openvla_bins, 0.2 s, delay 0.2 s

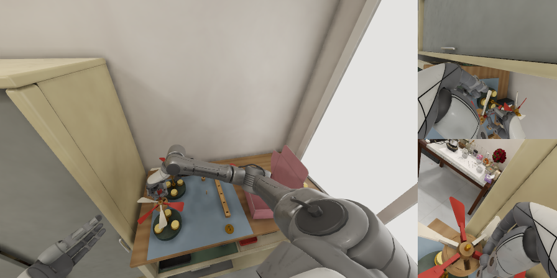R -231 270 657, 3 86 50, -97 15 -20, 0, tips 18 43 123, 19 59 124, 7 49 67, -11 47 60. L -321 235 391, 41 -50 76, 50 -57 -65, 104, tips 9 10 133, 25 -112 135, 6 -113 135, -11 -113 131. Base. Camera 1626, 0 -83 -56

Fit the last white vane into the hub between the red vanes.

132 118 123 133 128 130 10 127 123 128 127 133 128 128 127 133 128 126 134 128 128 128 128 128 128 255 128 128 128 128 128 128 128 128 128 128 128 128 128 128 128
